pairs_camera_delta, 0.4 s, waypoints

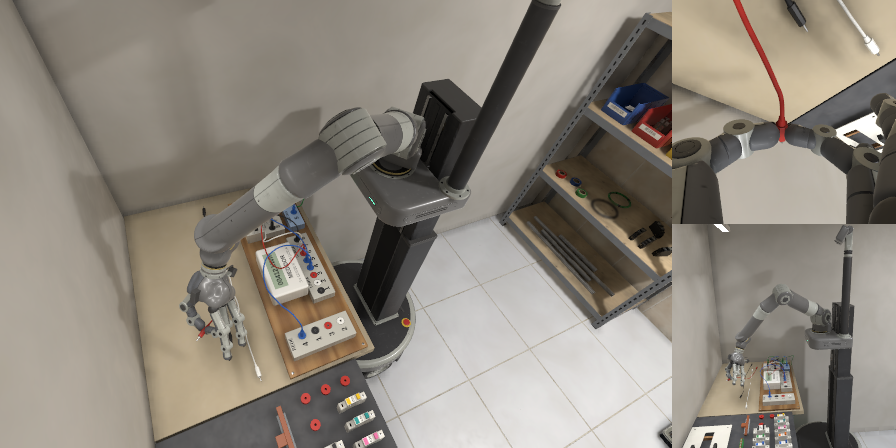R -340 276 959, -24 90 36, 90 34 -27, 4, tips 0 -17 158, 30 95 176, 0 11 161, -30 95 176. Base. Camera 1952, 11 -64 -76

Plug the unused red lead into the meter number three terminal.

position x=+20 y=-28 z=-22 rotation rx=+3.5 ry=-7.8 rz=+1.7 grip=-4 thumb thumb_x=+0 thumb_y=+17 thumb_z=-10 index index_x=+0 index_y=+1 index_z=+0 middle middle_x=+0 middle_y=-25 middle_z=-17 ring ring_x=+0 ring_y=+1 ring_z=+0 | base forward=+0 left=+0 turn_left=+0.0
